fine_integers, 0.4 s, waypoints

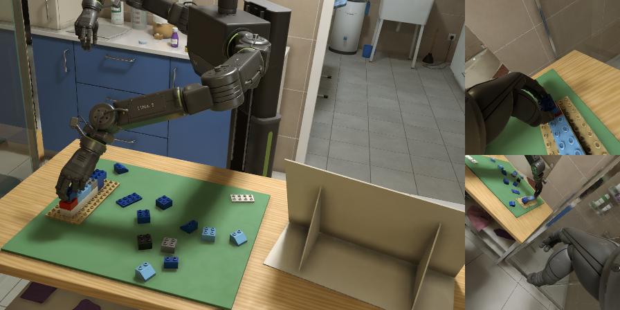R 439 -242 267, 0 0 -100, 61 79 0, 53, tips 13 6 104, 20 72 106, 6 72 105, -8 34 55, -18 33 50. L 668 347 81, 18 -19 -97, -72 -69 0, 26, tips 13 -19 104, 19 -57 105, 6 -57 105, -8 -35 48, -18 -34 43. Base. Camera 863 1365 742, -48 -74 -47, -86 50 9
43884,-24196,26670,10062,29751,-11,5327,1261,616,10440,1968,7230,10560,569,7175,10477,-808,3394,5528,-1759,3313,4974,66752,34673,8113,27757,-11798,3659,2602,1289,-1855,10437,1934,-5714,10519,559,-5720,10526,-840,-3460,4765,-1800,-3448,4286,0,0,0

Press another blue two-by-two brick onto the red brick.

43847,-24188,26679,10062,29753,-2,5319,1263,596,10442,1964,7236,10561,565,7229,10477,-806,3381,5492,-1741,3314,4987,66715,34475,7664,27815,-11979,3312,1107,1493,-4241,9649,1874,-4448,10143,496,-4548,10103,-846,-3478,4744,-1767,-3459,4268,0,-1,-4
